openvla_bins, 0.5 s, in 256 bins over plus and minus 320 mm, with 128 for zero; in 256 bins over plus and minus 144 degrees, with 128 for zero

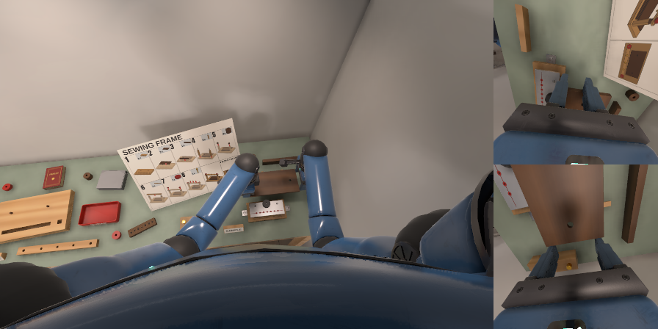R 220 59 933, 2 45 89, -11 -89 45, 70. L -3 103 913, -2 46 89, -11 -88 45, 31. Base. Camera 951, 0 -46 -89

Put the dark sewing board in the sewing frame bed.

121 146 92 128 128 128 190 121 146 92 128 128 128 83 128 128 128
